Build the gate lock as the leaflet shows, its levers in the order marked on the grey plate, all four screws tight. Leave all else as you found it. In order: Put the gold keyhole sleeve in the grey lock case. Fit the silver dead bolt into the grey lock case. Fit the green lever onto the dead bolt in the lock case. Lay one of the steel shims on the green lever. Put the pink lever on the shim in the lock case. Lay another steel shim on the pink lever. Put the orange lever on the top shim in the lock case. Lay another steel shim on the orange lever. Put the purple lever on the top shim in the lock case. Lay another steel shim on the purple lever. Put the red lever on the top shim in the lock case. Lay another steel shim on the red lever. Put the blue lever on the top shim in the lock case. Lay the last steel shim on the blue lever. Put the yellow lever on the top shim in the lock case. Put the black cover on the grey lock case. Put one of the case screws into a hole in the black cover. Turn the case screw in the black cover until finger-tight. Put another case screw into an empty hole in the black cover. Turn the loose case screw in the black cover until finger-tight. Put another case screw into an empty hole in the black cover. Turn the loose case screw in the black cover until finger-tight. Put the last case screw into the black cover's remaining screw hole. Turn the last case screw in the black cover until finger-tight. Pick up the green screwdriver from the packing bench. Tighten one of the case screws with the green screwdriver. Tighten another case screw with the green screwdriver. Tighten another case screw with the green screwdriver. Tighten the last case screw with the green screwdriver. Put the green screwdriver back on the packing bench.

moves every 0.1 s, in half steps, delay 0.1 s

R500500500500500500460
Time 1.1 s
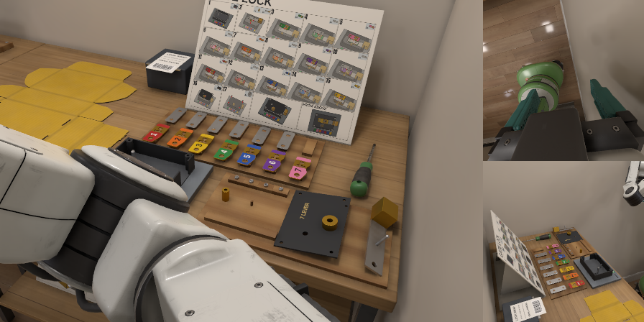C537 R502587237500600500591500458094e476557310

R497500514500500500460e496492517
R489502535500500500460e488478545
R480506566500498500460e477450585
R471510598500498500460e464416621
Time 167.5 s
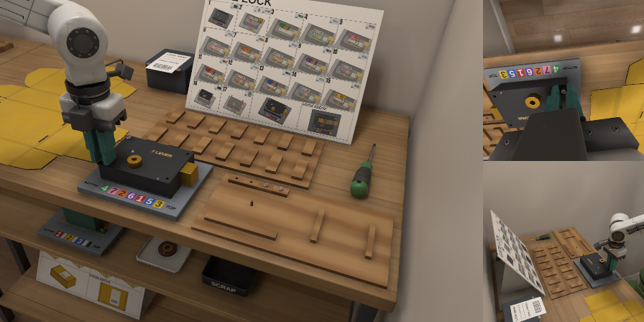C537 R440615405500600500400500508013e375513377

R500498500501384502500
R502500499500384500500
R502500499500384500500
R500500500500384500500
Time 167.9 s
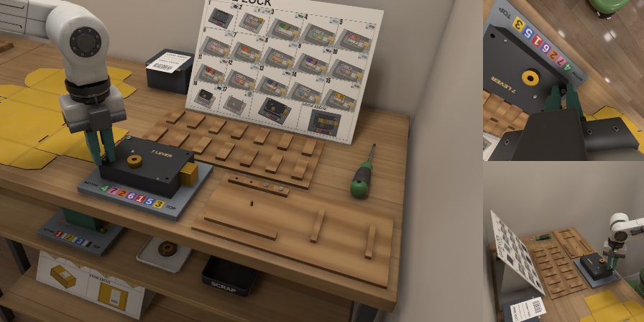C537 R440615405500600500428500430013e374526367

R500500500500384500500
R500500500501384502500
R502500499501384502500
R500500500500386500500
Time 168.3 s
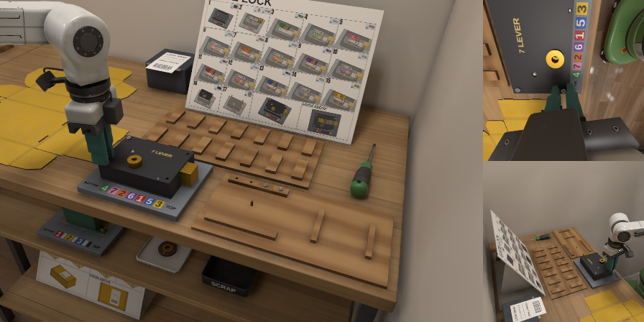C537 R440615405500600500505500400013e375538357

R500500500500388500500
R500500500500390500500
R500500500500392500500e528552462
R500502500500390500500
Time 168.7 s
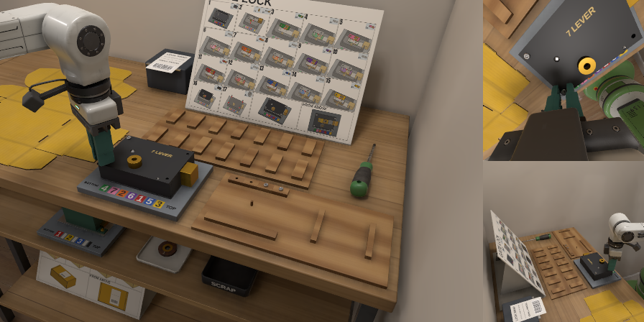C537 R440615405500600500576500435013e381550347

R502502499501386502500
R502500499501384502500
R500498500500384500500
R500500500500386500500
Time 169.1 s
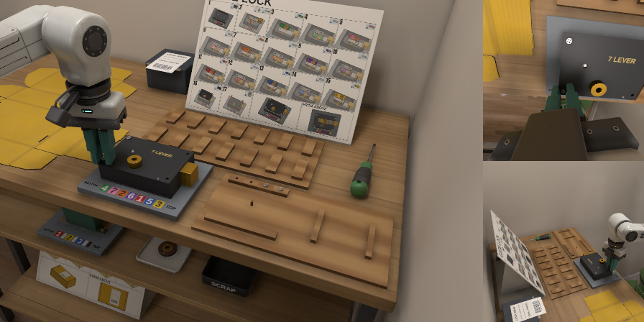C537 R440615405500600500599500513013e391562338

R500500500500386500500
R500500500500384500500
R500498500500384500500
R500500500500386500500
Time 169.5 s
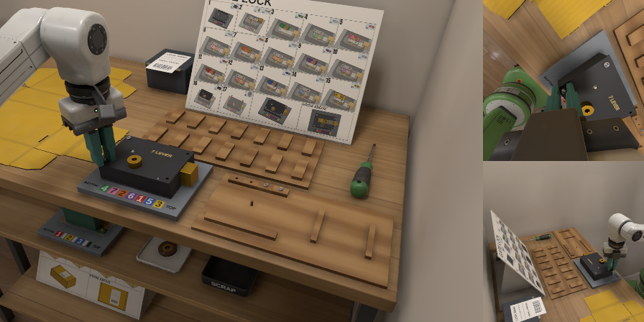C537 R440615405500600500564500577013e402571332

R500500500500386500500
R502500499498384501500
R502498499498384501487
R500500500500386500500
